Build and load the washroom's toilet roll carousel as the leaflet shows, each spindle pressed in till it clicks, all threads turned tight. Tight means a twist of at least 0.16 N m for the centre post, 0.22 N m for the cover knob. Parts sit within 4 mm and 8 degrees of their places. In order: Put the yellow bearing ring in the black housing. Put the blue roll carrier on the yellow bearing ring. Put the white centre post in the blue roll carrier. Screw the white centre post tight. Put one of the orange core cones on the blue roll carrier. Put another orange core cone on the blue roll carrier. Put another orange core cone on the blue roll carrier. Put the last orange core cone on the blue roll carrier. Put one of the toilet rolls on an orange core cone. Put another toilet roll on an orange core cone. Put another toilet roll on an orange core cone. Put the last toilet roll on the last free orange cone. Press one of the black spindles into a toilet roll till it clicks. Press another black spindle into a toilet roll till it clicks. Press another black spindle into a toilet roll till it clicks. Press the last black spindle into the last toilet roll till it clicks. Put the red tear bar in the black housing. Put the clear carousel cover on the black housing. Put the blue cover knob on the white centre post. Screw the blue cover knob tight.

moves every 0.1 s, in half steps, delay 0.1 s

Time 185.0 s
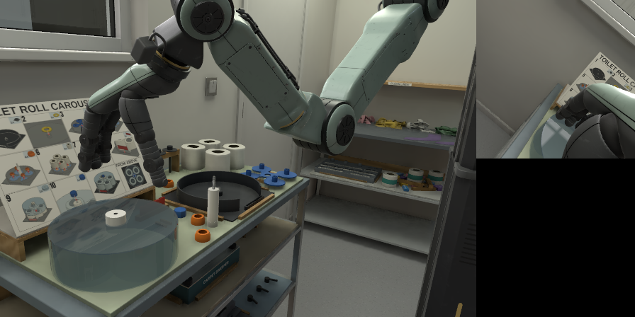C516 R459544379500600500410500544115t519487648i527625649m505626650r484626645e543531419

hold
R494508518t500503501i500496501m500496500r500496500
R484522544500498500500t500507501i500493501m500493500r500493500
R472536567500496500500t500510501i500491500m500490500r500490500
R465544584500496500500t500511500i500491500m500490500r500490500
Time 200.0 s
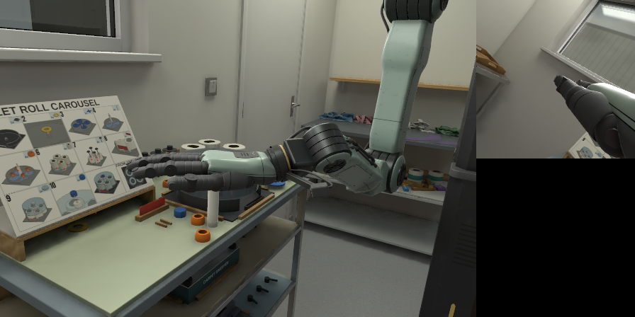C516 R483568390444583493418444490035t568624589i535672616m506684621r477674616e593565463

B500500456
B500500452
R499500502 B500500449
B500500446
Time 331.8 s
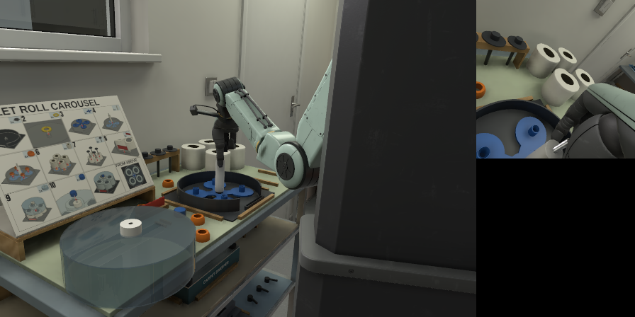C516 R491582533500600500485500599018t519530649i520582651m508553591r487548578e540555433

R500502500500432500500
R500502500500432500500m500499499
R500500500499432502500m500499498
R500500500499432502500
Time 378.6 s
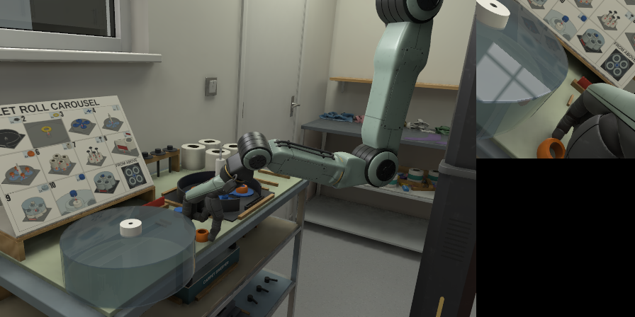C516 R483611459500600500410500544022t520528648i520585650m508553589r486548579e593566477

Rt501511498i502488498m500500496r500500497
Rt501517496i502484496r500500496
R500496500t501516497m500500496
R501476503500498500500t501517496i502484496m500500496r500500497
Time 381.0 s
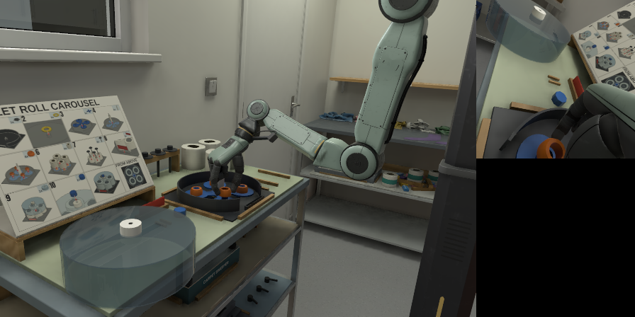C516 R496601513501600500412500452020t520530648i520582649m508554576r486552568e589565486

hold
hold
R500502500
R502504501
R502506501
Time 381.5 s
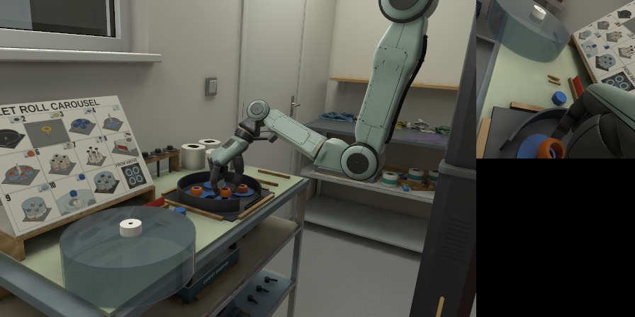C516 R496602514500600500412500452020t520530648i520582649m508554576r486552568e589565486

R500508500
R500510500
R500512500
R500510500
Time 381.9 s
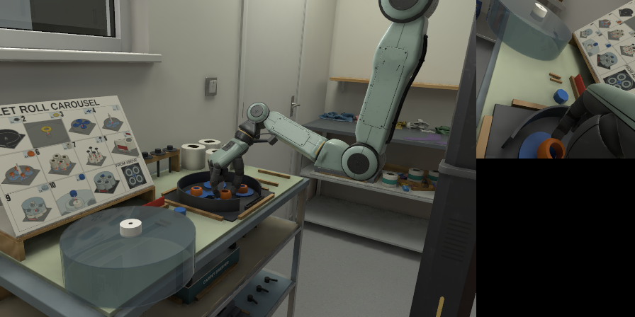C516 R496604514501600500412501452020t520530648i520582649m508554576r486552568e590565486

R500510500
R498510499
R498512499
R497508501
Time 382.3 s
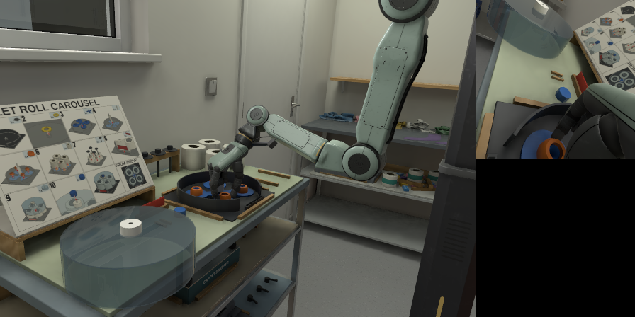C516 R496606513501600500412501452020t520530648i520582649m508554576r486552568e590565486

hold
R500500500
hold
hold
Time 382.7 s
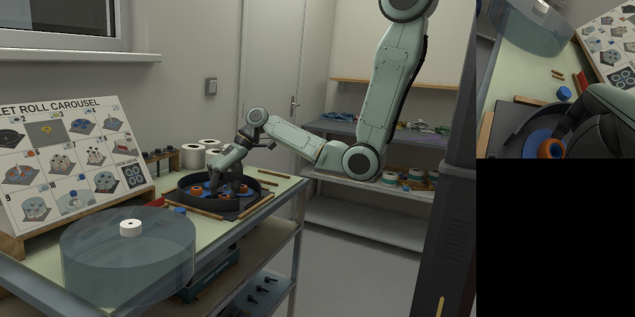C516 R496607514501600500412501452020t520530648i520582649m508554576r486552568e590565486

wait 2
Rt501509498i501492498
Rt500501500i500499500
Rt500499500i500501500
hold
Rt500499500i500501500
Rt500499500
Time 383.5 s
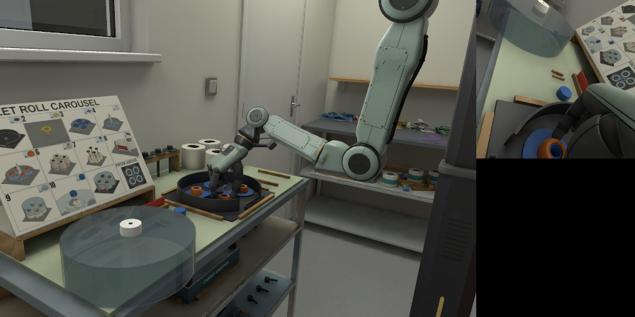C516 R496607514501600500412501452023t520528648i520585650m508554576r486552568e590565486

R500494500t500499500
R500484500
R500474500t500499500m500500501r500499501
R500468500t500498500i500501500m500499506r500498505
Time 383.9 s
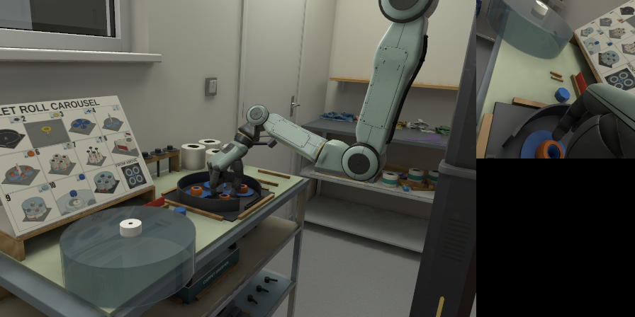C516 R496604514500600500412500452024t519527648i520585650m508554576r486552568e590565486

R500472500i500502500m500498509r500499506
R500486500m500498509r500499506
Rm499500507r500499506
Rr500498505
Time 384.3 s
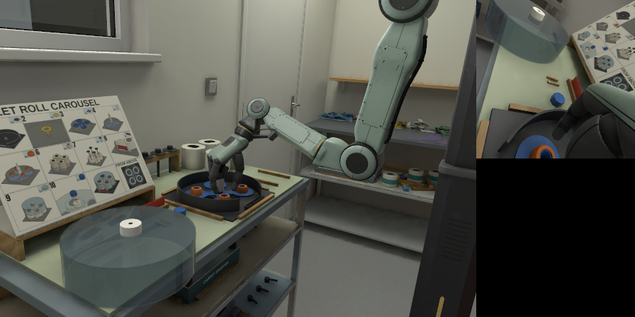C516 R496600514500600500412500452025t519525648i520587650m508552587r486550576e589565487

Rr500499504
R499486502t500496500i499504500m500500501
R500458504t500492500i499507500m500500501
R498432511500502500500t500489500i499510500
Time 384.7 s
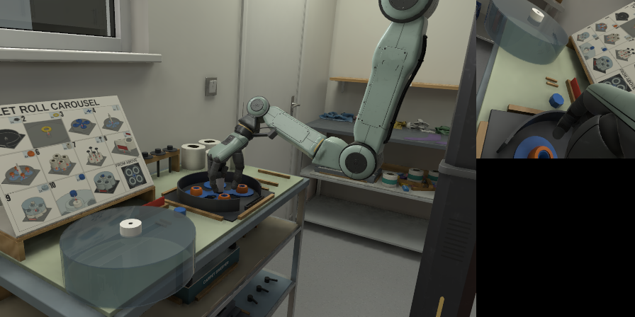C516 R496596514500600500412500452031t519522648i519591650m508552589r486549579e588565487

R497418521500504500500t500489500i500511500
R497416537500506500500t500489500i500511500
R494424557500510500500t500489500i500511500
R492440574498514499500t500489500i500511500
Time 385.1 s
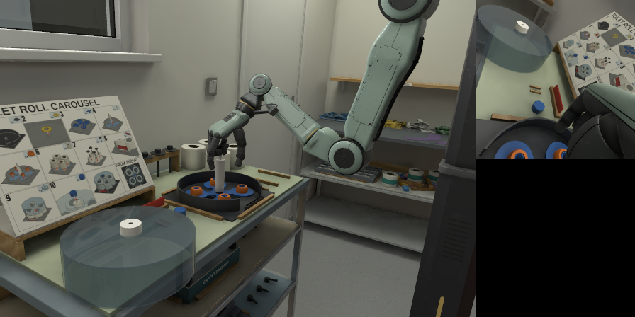C516 R495578522500600501410500457052t519508648i519605650m508552589r486549580e580563494

R489464586498516499500t500489500i500511500
R488488595500518500500t500489500i500511500
R487506597500518500500t500491500i500508500
R488516595501518498500
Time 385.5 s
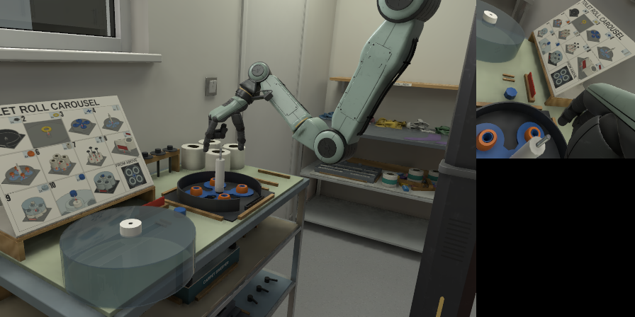C516 R493573540500600499405499468072t519495648i519619650m508552589r486549580e574560503

R488520595503518499500
R489522598502518501500
R489522598502518501500
R490522596502518501500
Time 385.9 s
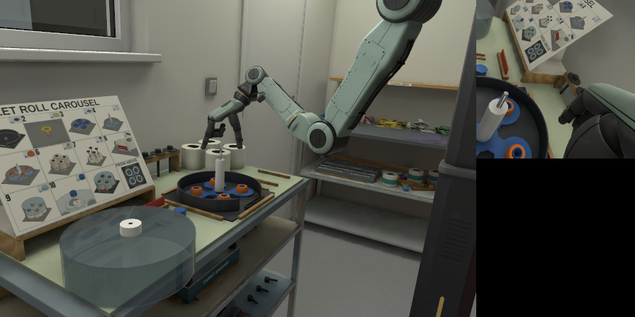C516 R490578564500600499402500483076t519492648i519621650m508552589r486549580e570555515

R488522595503518502500
R488522592504518500500
R490520589503516499500
R490518577502514501500
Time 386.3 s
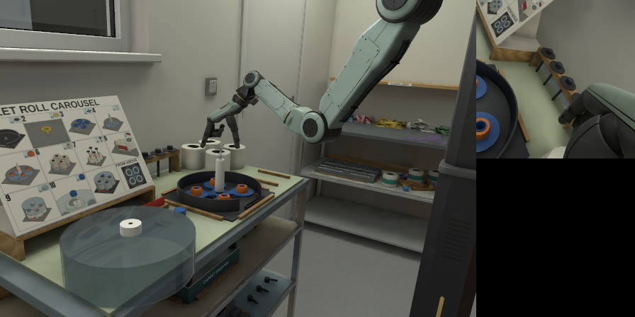C516 R488583585500600499400500496076t519492648i519621650m508552589r486549580e566549525

R491516562503512502500
R495510541503508502500
R499504518
R499502502503502499500
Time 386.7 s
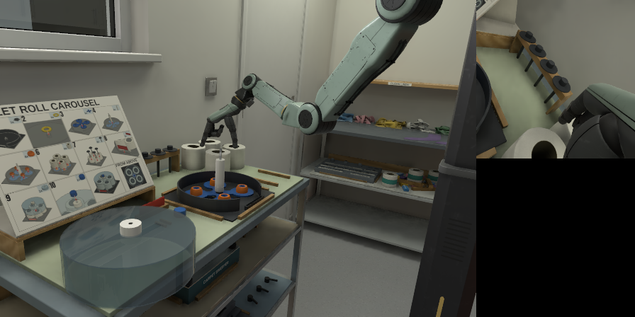C516 R487585595499600499400500502076t519492648i519621650m508552589r486549580e565545530

R499502497
hold
R500510500
R498530499
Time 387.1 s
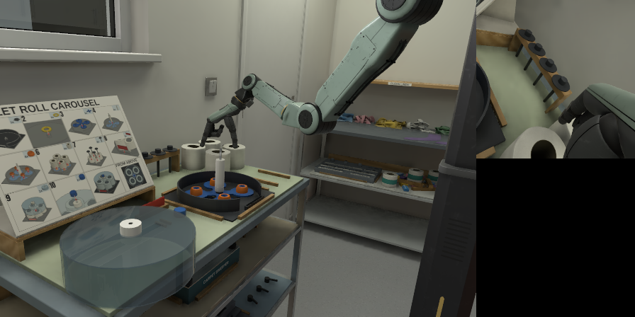C516 R487586595500600500400500502076t519492648i519621650m508552589r486549580e565545530

R499542497
R499538497
R500526500
R500512500
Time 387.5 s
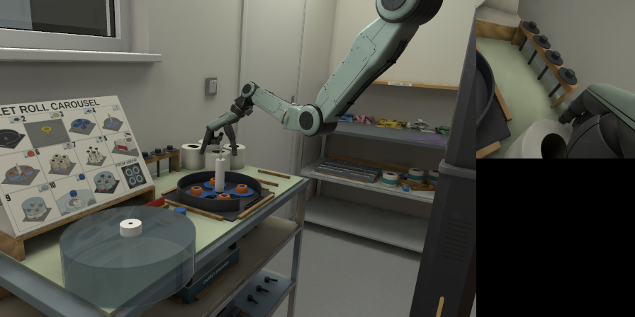C516 R487594595500600500400500502076t519492648i519621650m508552589r486549580e566546529

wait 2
Rt500503500
Rt500506500i500496500
Rt500506500
Rt500506500i500496500
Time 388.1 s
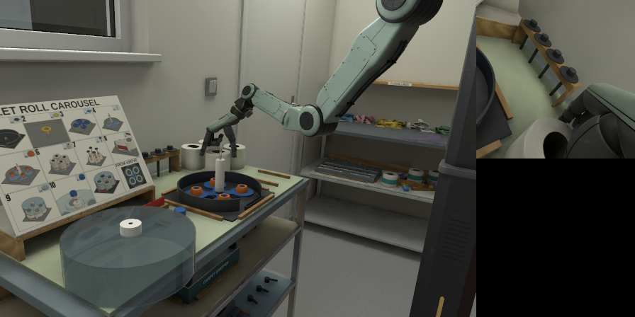C516 R487594595500600500400500502070t519496648i519617650m508552589r486549580e566546529

Rt500506500i500496500
Rt500507500i500495500
Rt500503500i500499500
Rt500506501i500496501m500500499r500500499
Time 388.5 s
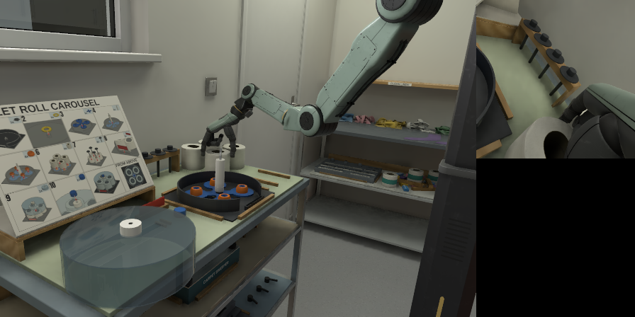C516 R487594595500600500400500502063t519501648i519615650m508552589r486549580e566546529

R500498500t500508501i500492502m500500496r500500496
R501480498i501491502
R499456495501500503500t500508500i501491501m500500496r500500496
R488438477504498505500m500500496r500500497
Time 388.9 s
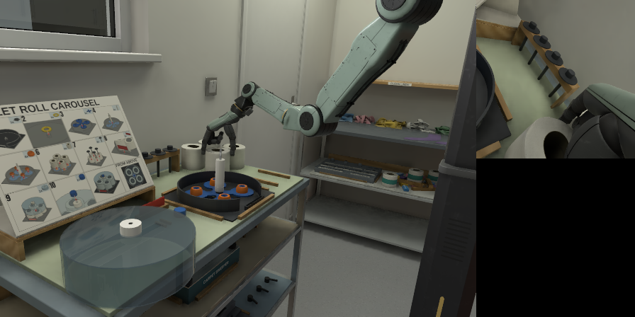C516 R486589594499600501400499502062t519502649i520613651m508552585r486549575e566547529

R480430456507496509500t500509501r500500497
R471432439509496512500m501500496r500501497
R466438427513496514500
R468444421511496516500t501508500m500500496r500501497
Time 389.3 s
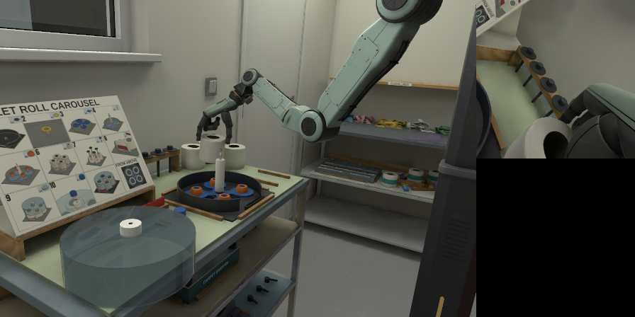C516 R480575582490599509400490499060t519504649i520612650m508552580r486550572e567551520

R473446419508496514500
R479446418504494509500m500501497r500501497
R484446416500494507500
R490446418500494504500
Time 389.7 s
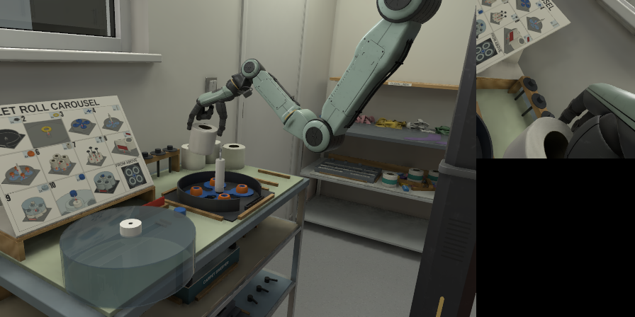C516 R475562564481597513402482495059t520504649i520612650m508553577r486551568e567555511

R499446418499494502500
R507444416497494501500
R516444417496494500500
R524448419497494498500
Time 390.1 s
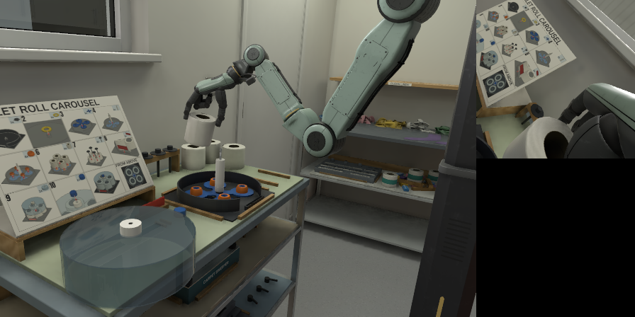C516 R476550545480597511402481491059t520505649i520612650m508553577r486551568e567557506

R533454420496494495500
R540472419492494490500
R548490422489494484500
R552516426489494480500
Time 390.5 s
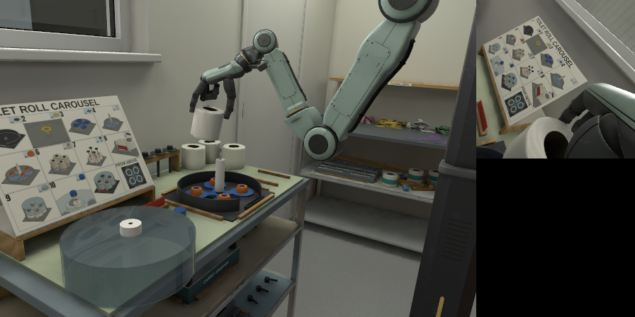C516 R485543527485599507402486488059t520505649i520612650m508553576r486551568e567558502

R552540435492494479500
R539566453492496482500t500508501i500492501m500501499r500501499
R526588471494498487500
R516598484497498494500
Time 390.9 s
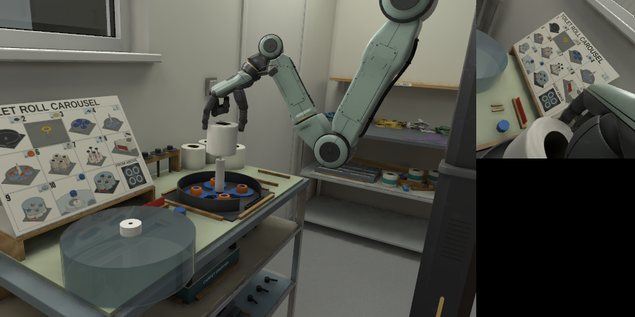C516 R495557515498600501401498485059t520505649i520612650m508554576r486552567e576562494

R510600492498498496500
R506592494
R502582497
R501566498
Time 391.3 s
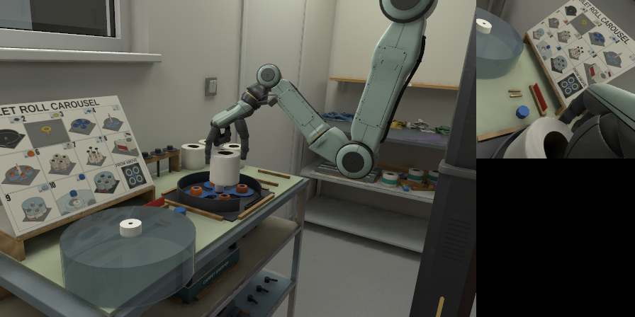C516 R496578514500600500401500485059t520505649i520612650m508554576r486552567e588565486

R500548500
R502526501
hold
R500500500
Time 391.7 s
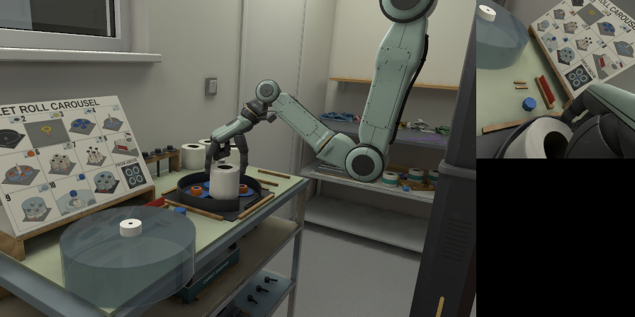C516 R496585514500600500401500485059t520505649i520611650m508554576r486552567e592566484

hold
R500500500
R501512503
R501524505
R500526504
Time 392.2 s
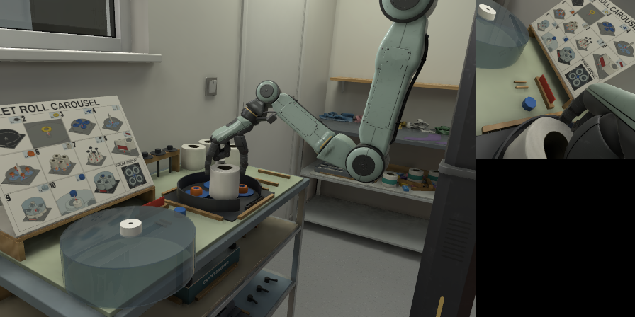C516 R496586514500600500401500485059t520505649i520611650m508554576r486552567e592566484

R499520502
R500510500
hold
hold
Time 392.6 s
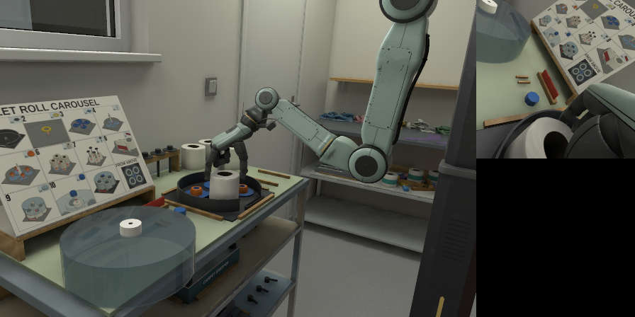C516 R496590514500600500401500485059t520505649i520611650m508554576r486552567e594566483

R500500500
Rt500506500i500494501
Rt500502500i500498500
Rt500499500i500501500
hold
R500500500t500499500i500501500
Rt500499500
Rt500497500i500502500
Rt500491500i500507500m500499503r500499503
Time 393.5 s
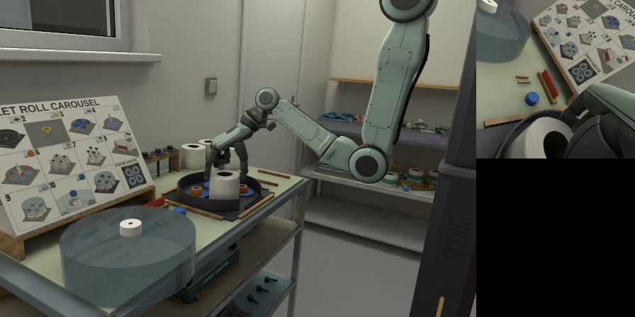C516 R496590514499600500401499485062t520503649i520614650m508554576r486552567e594566483

Rt500489500i500509499m500499507r500499506
Ri500505499r500499506
R500498500i500500501m500500507r500499507
R500478500m500500507r500499506
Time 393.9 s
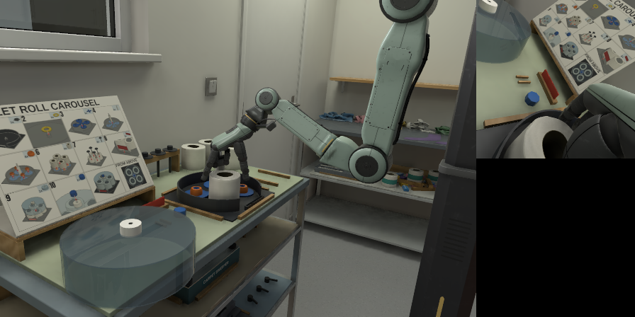C516 R496590514499600500401499485076t520492649i519621650m508553582r486550573e594566483

R501452503m500499506r500498505
R501432519500506500500i500501500
R502424540501514498500
R504438569501524498500r500500501
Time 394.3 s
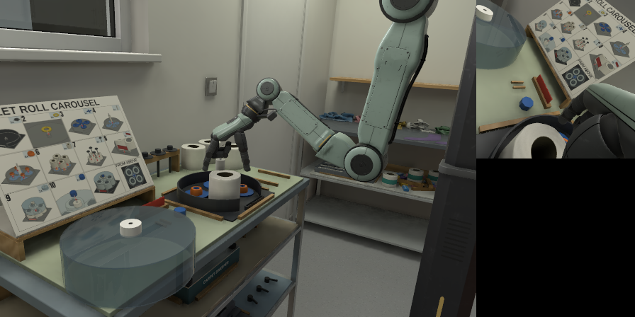C516 R496579517499600500401499488076t520492649i520621649m508552589r486548579e587565487

R504464593498530499500
R505488603498534499500
R506506605501536498500
R506514605503536499500
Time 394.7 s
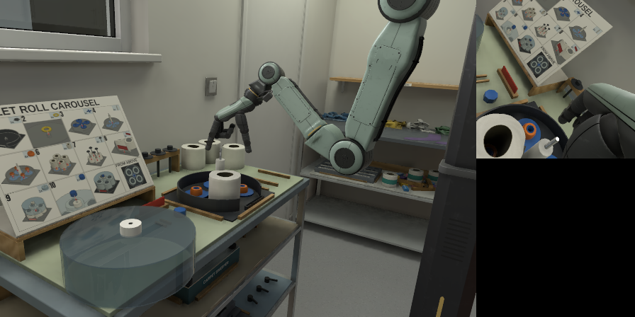C516 R497572538500600499401500512076t520492649i520621650m508552589r486548580e582563495

R506516605502536501500
R506518605502536501500
R506518608503536499500
R505518607503536499500
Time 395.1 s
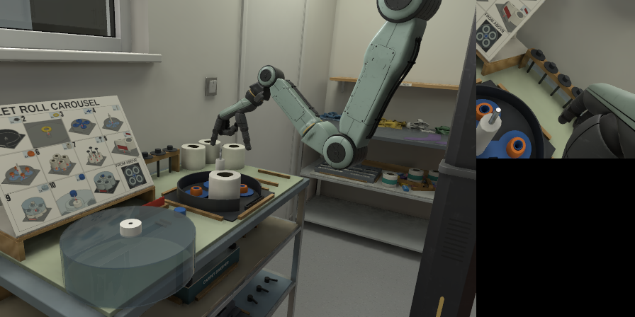C516 R499575561500600499408500539076t520492649i520621650m508552589r486548580e579561502

R505518607503536499500
R506518605503536499500
R506516605502536501500
R505516607502536501500
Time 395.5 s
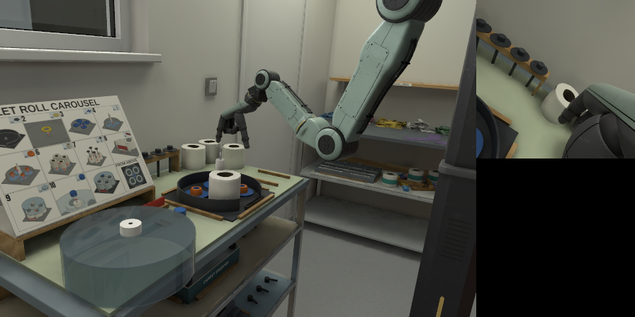C516 R500579585500600499422501562076t520492649i520621650m508552589r486548580e575558511

R505518607503534499500
R505520603503534499500
R504518595503532499500
R503514578504526500500
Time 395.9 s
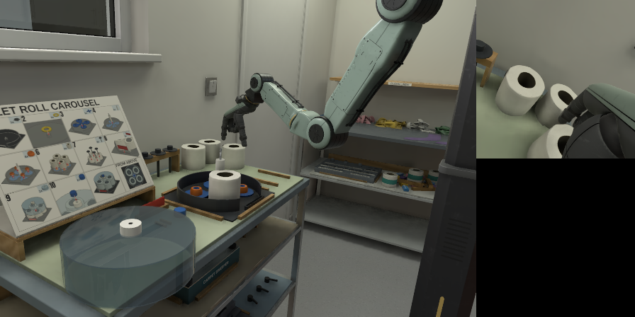C516 R502583609500600498441501581076t520492649i520621650m508552589r486548580e570551523

R502512559504520500500
R502508532503512499500
R499504509
hold
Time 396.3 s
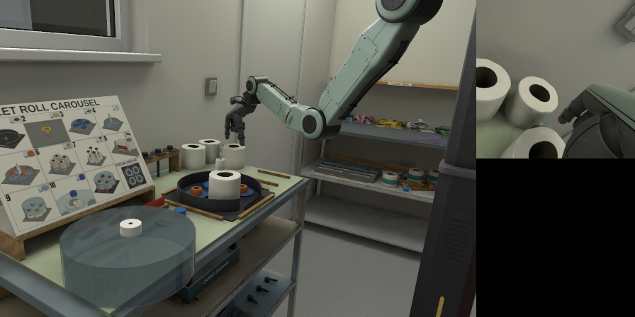C516 R502585620500600499452501588076t520492649i520621650m508552589r486548580e568548527

hold
R498522499
R498542499
R498542499
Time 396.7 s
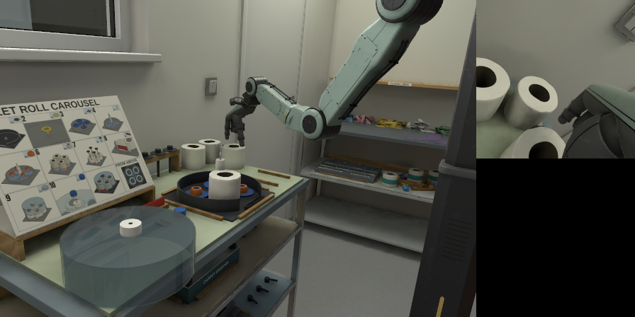C516 R502588619501600500452500588076t520492649i520621650m508552589r486548580e568549526

R498532499
R500516500
R501504498
hold
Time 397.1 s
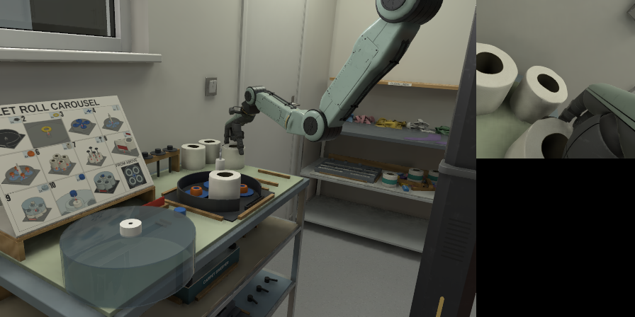C516 R502594619500600500452500587076t520492649i520621650m508552589r486548580e569550525

hold
Rt500501500i500497500
Rt500505500i500494500
hold
Rt500504500i500495500
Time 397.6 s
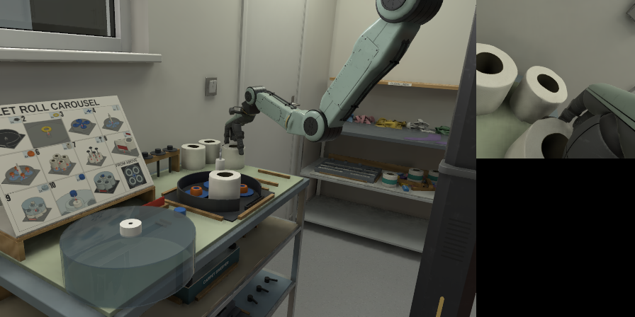C516 R502594619500600500452500587070t520495649i520616650m508552589r486548580e569550525

Rt500503499i500494500
Rt500504500i500494500
Rt499500500i500498500
Rt499505501i500496501m500500499r500500499
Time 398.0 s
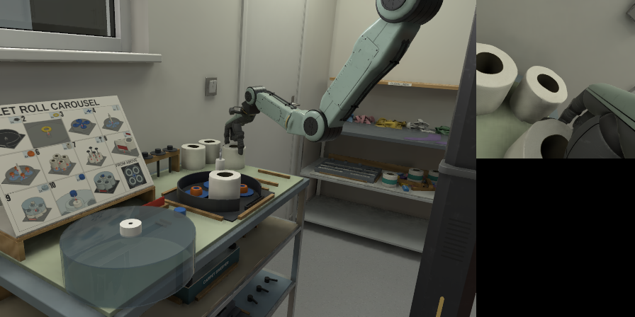C516 R502594619500600500452500587066t520497648i520611650m508552589r486548580e569550525

Rt500509501i500492501m500500496r500500496
hold
R500496500i500492501m500500496r500500496
R501478498t500508501m500500496r500500497
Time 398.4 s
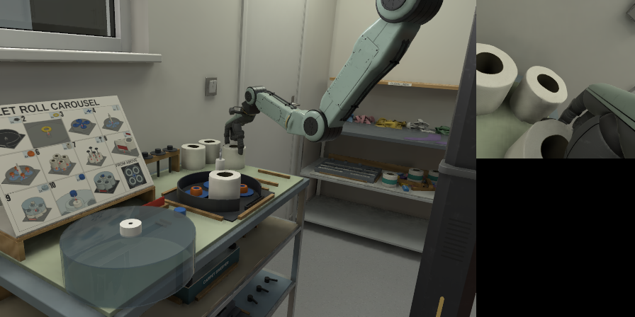C516 R502594619500600500452500587063t520499649i519610650m508552585r486549576e569550525

R502456489500502500500m500500496r500500497
R503448463500504500500m500500496r500501497
R506448434500504500500
R508458414500504500500m500500496r500501497
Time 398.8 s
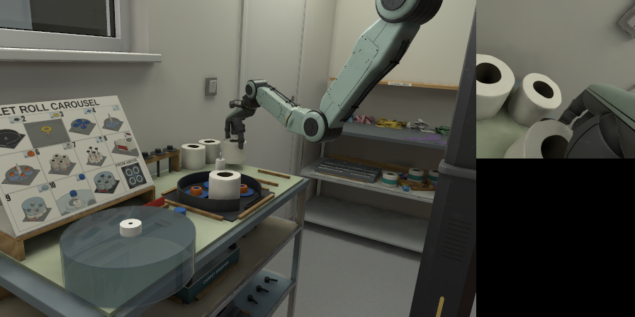C516 R502585614500600500453500588062t520500649i519610650m508552580r486549572e570552520

R509466406498506499500
R509472401498506499500m500501497r500501497
R509474401498506499500
R509476401497506498500
